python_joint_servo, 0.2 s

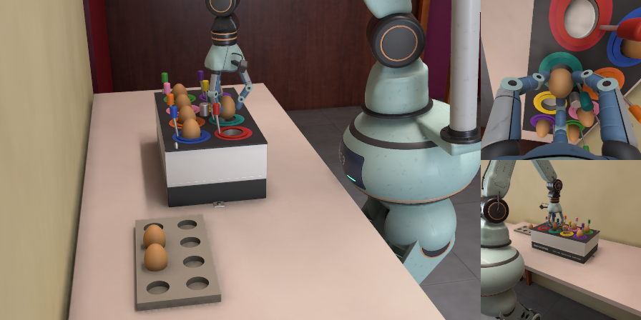R joints 16 12 126 3 36 -5, 350 -105 183, -1 0 -100, 97 -24 -1, 38, tips 0 -27 146, 23 14 146, -23 13 146. Torso joints 284. Base. Camera 589 1263 655, -18 -90 -41, -98 20 -1
arm.servo_j([0.283, 0.204, 2.191, 0.054, 0.632, -0.087])
arm.gripper.move(0.038)
arm.move_thumb(0.000, -0.027, 0.146)
arm.move_index(0.023, 0.014, 0.146)
arm.move_middle(-0.023, 0.013, 0.146)
torso.move(0.284)
base.move(0.000, 0.000, 0.000)

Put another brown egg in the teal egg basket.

arm.servo_j([0.281, 0.208, 2.197, 0.054, 0.619, -0.085])
arm.gripper.move(0.023)
arm.move_thumb(0.000, -0.022, 0.144)
arm.move_index(0.015, 0.009, 0.143)
arm.move_middle(-0.017, 0.010, 0.144)
